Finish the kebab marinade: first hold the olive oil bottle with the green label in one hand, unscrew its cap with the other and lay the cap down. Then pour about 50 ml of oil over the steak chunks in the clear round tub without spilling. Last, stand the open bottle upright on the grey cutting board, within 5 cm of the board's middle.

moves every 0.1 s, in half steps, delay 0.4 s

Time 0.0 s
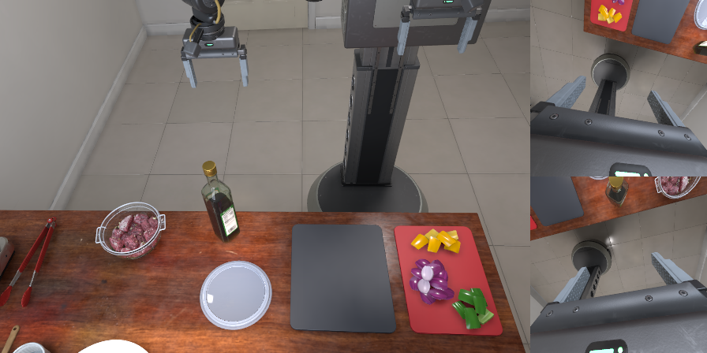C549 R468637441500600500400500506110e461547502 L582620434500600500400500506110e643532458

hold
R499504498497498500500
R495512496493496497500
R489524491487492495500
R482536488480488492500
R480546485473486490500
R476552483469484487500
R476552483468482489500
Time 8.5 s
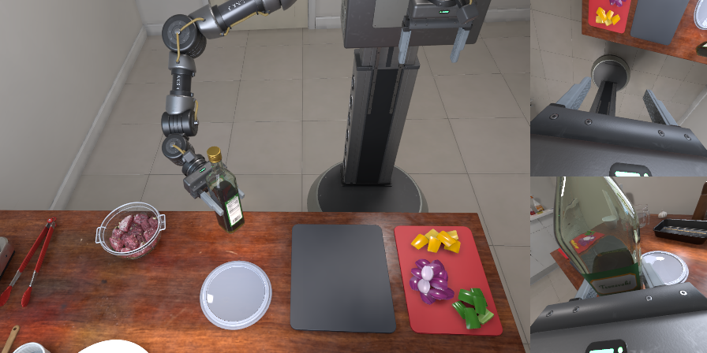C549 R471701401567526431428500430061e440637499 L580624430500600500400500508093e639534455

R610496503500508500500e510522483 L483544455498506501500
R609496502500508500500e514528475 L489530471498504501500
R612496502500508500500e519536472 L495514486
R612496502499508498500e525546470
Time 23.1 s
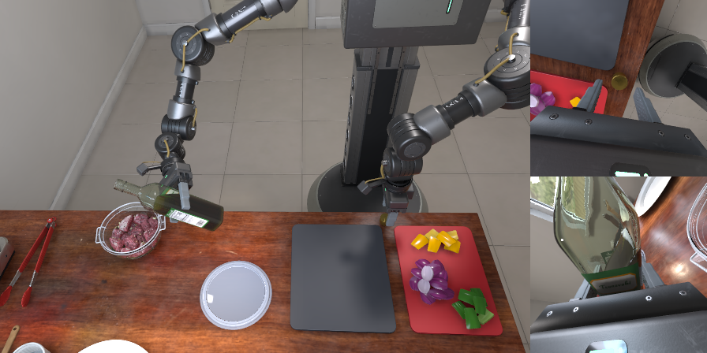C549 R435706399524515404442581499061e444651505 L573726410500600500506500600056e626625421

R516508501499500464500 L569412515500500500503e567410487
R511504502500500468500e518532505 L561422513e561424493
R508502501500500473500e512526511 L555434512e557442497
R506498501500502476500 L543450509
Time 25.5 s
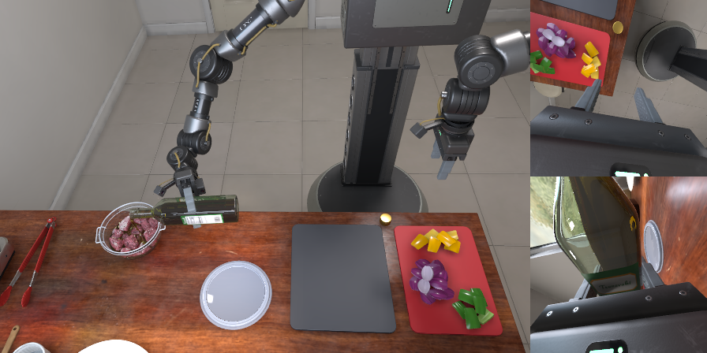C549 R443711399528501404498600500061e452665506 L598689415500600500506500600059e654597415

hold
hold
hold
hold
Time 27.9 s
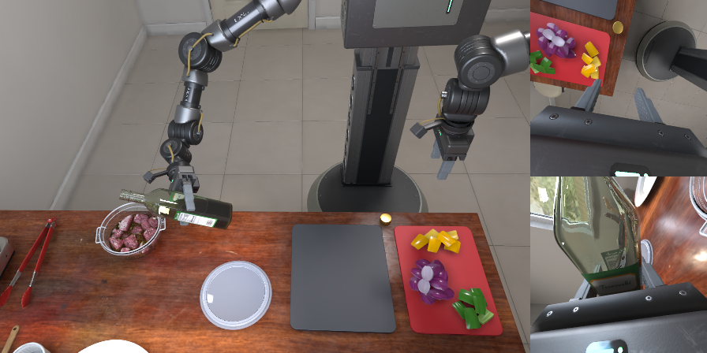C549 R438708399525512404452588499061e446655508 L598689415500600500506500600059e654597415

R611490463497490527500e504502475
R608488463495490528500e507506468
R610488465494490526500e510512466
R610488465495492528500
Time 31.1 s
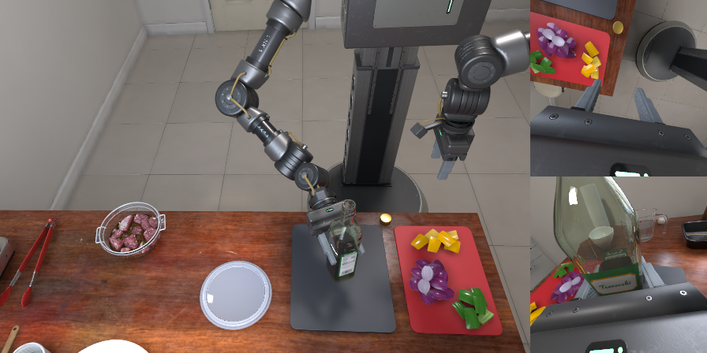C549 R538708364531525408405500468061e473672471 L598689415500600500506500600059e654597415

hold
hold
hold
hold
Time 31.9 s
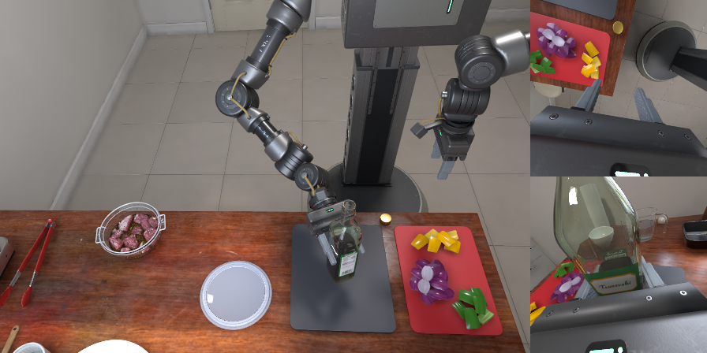C549 R538708364531525408405500468061e473672471 L598689415500600500506500600059e654597415

hold
hold
hold
hold
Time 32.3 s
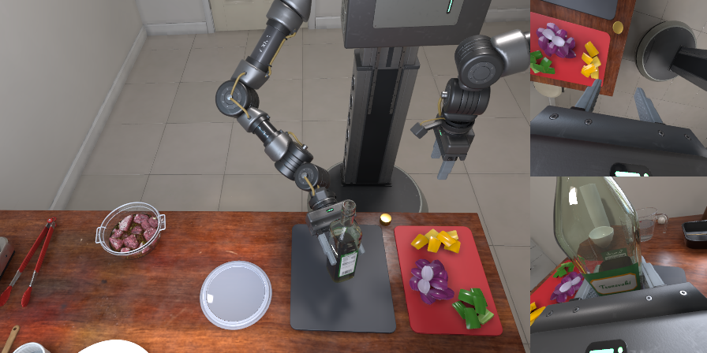C549 R538708364531525408405500468061e473672471 L598689415500600500506500600059e654597415

hold
hold
hold
hold
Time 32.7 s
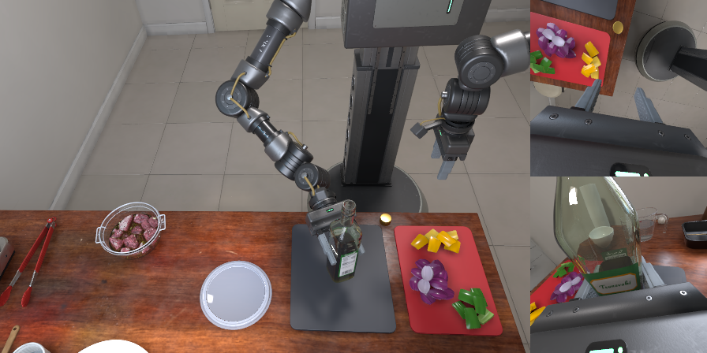C549 R538708364531525408405500468061e473672471 L598689415500600500506500600059e654597415

hold
hold
hold
hold
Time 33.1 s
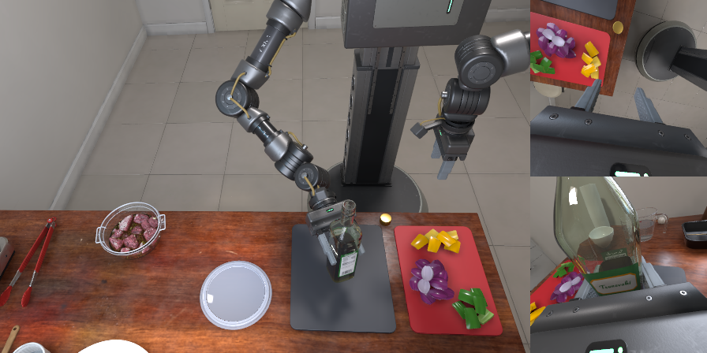C549 R538708364531525408405500468061e473672471 L598689415500600500506500600059e654597415

hold
hold
hold
hold
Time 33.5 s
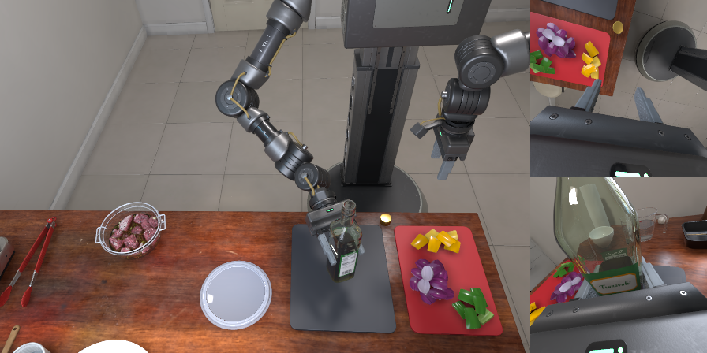C549 R538708364531525408405500468061e473672471 L598689415500600500506500600059e654597415

hold
hold
hold
hold
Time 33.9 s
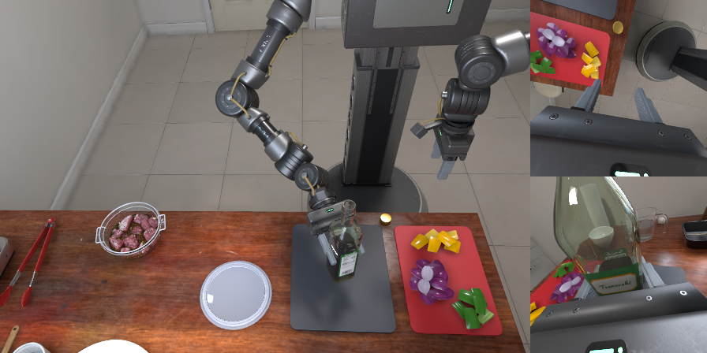C549 R538708364531525408405500468061e473672471 L598689415500600500506500600059e654597415

hold
hold
hold
hold
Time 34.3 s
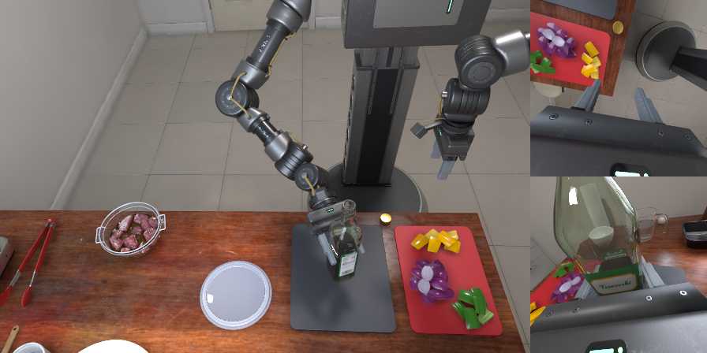C549 R538708364531525408405500468061e473672471 L598689415500600500506500600059e654597415

hold
hold
hold
hold
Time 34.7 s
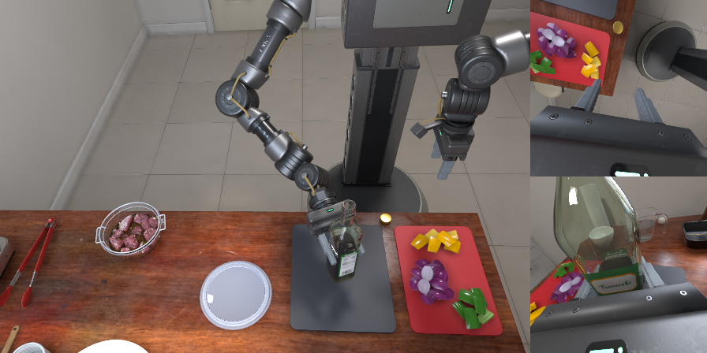C549 R538708364531525408405500468061e473672471 L598689415500600500506500600059e654597415

hold
hold
hold
hold
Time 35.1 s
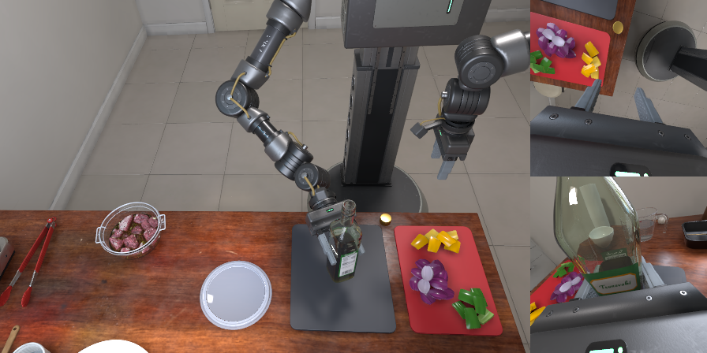C549 R538708364531525408405500468061e473672471 L598689415500600500506500600059e654597415

hold
hold
hold
hold
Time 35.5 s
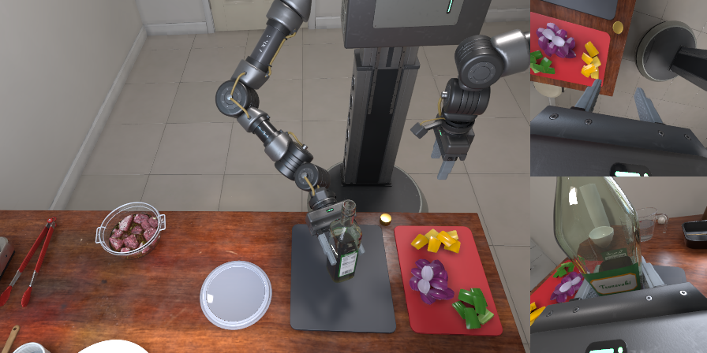C549 R538708364531525408405500468061e473672471 L598689415500600500506500600059e654597415

hold
hold
hold
hold
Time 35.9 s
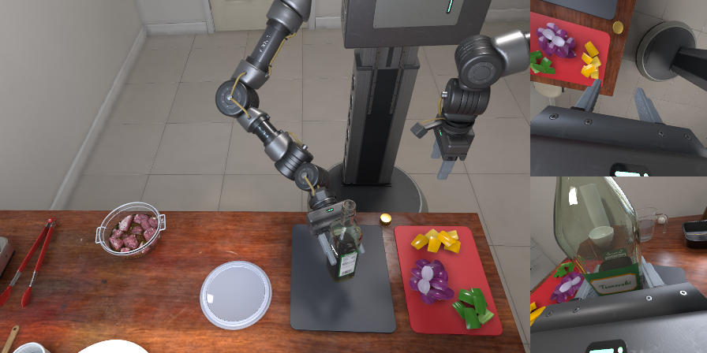C549 R538708364531525408405500468061e473672471 L598689415500600500506500600059e654597415

hold
hold
hold
hold
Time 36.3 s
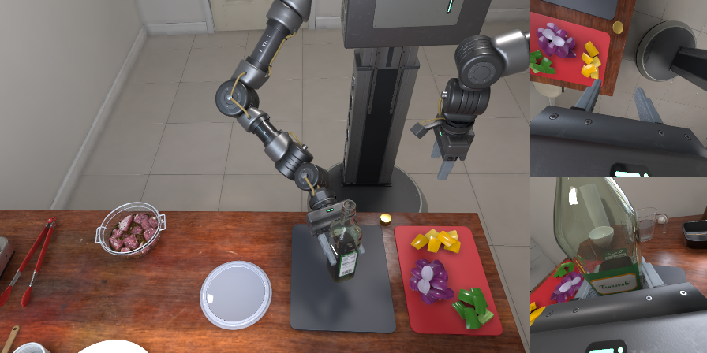C549 R538708364531525408405500468061e473672471 L598689415500600500506500600059e654597415

hold
hold
hold
hold
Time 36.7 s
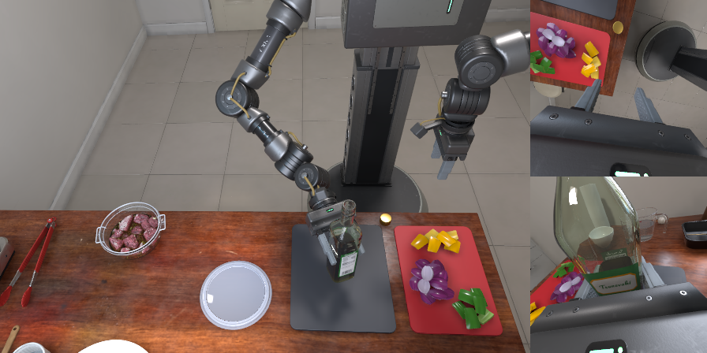C549 R538708364531525408405500468061e473672471 L598689415500600500506500600059e654597415

hold
hold
hold
hold
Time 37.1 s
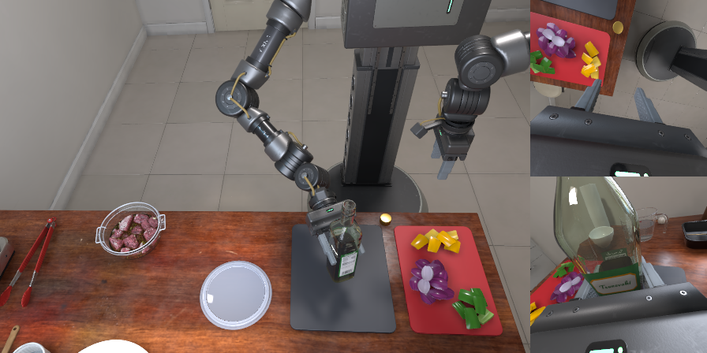C549 R538708364531525408405500468061e473672471 L598689415500600500506500600059e654597415

hold
hold
hold
hold
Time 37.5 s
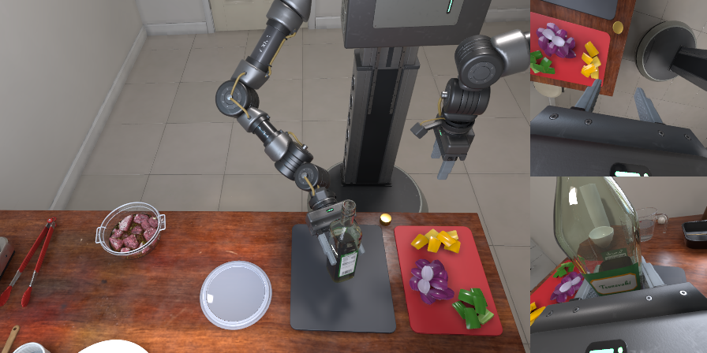C549 R538708364531525408405500468061e473672471 L598689415500600500506500600059e654597415

hold
hold
hold
hold
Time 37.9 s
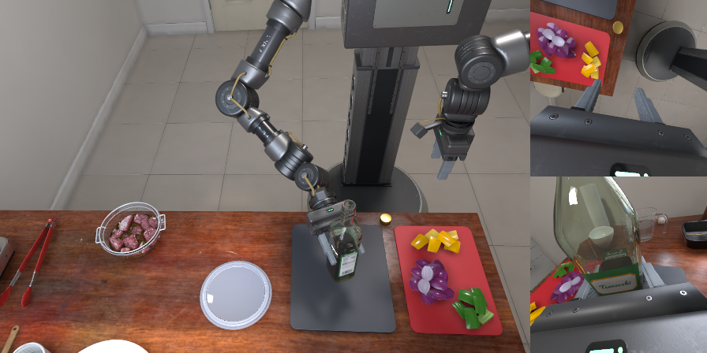C549 R538708364531525408405500468061e473672471 L598689415500600500506500600059e654597415

hold
hold
hold
hold
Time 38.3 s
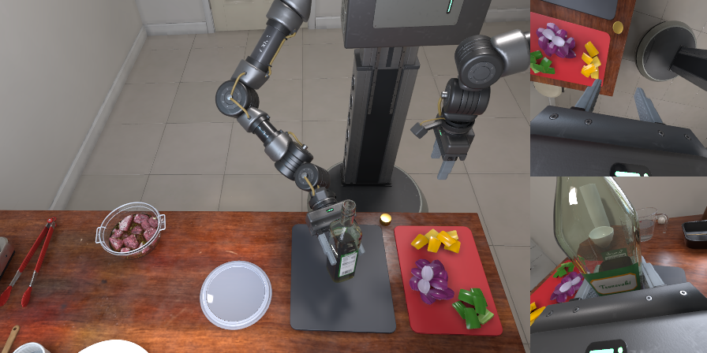C549 R538708364531525408405500468061e473672471 L598689415500600500506500600059e654597415

hold
hold
hold
hold
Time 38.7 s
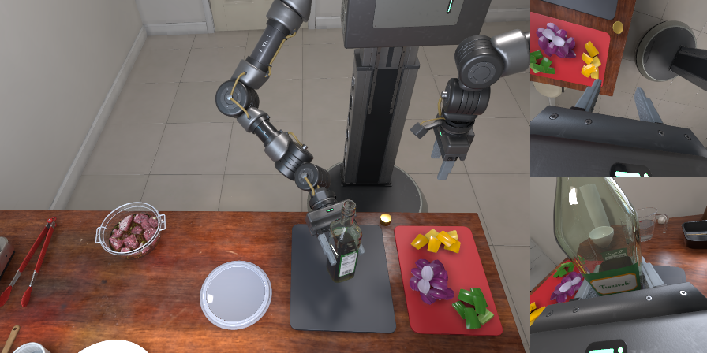C549 R538708364531525408405500468061e473672471 L598689415500600500506500600059e654597415

hold
hold
hold
hold
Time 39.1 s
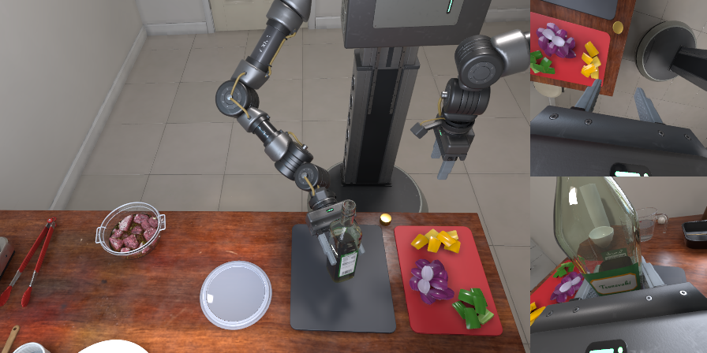C549 R538708364531525408405500468061e473672471 L598689415500600500506500600059e654597415

hold
hold
hold
hold
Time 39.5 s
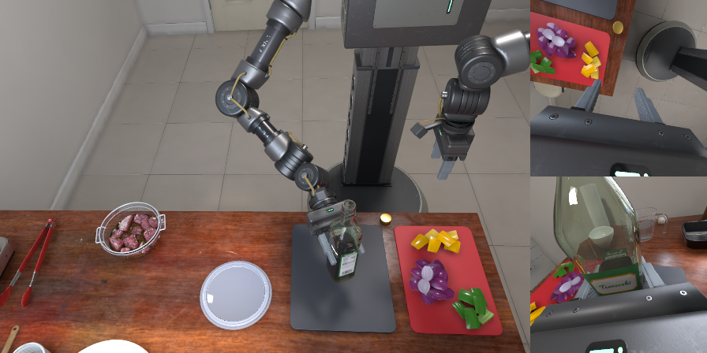C549 R538708364531525408405500468061e473672471 L598689415500600500506500600059e654597415

hold
hold
hold
hold
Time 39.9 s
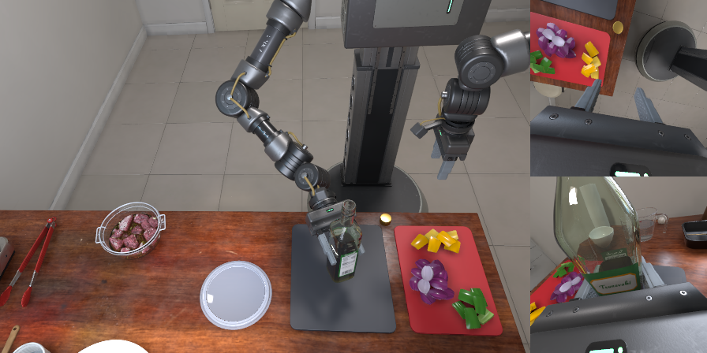C549 R538708364531525408405500468061e473672471 L598689415500600500506500600059e654597415

hold
hold
hold
hold
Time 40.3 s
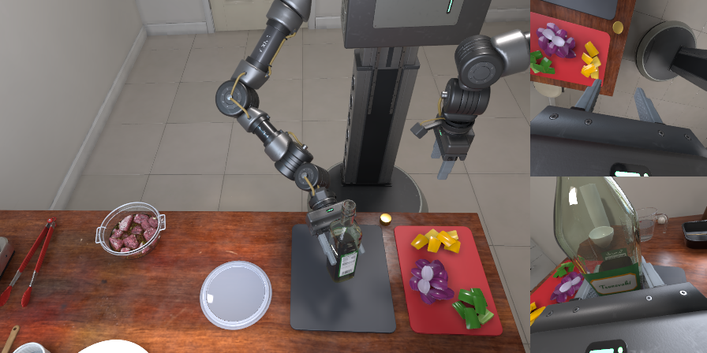C549 R538708364531525408405500468061e473672471 L598689415500600500506500600059e654597415

hold
hold
hold
hold
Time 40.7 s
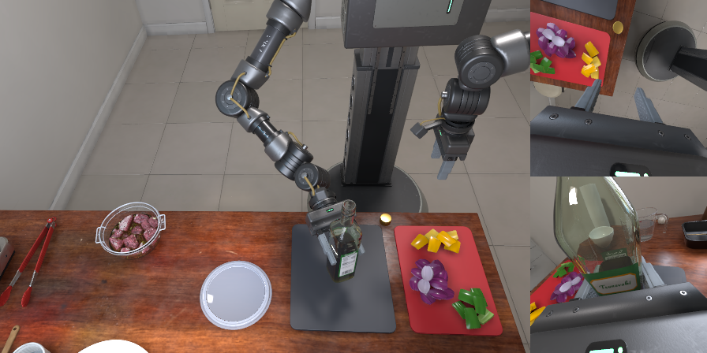C549 R538708364531525408405500468061e473672471 L598689415500600500506500600059e654597415

hold
hold
hold
hold
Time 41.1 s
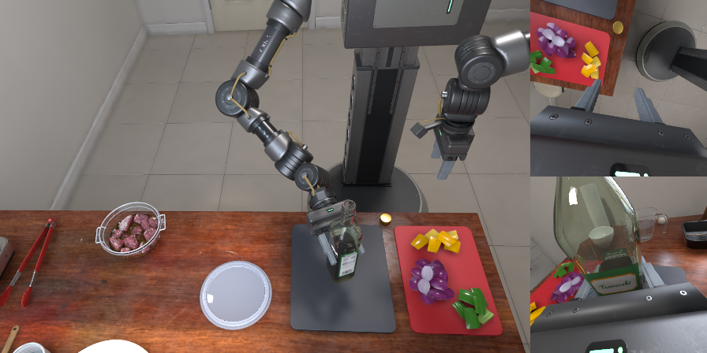C549 R538708364531525408405500468061e473672471 L598689415500600500506500600059e654597415

hold
hold
hold
R486486505
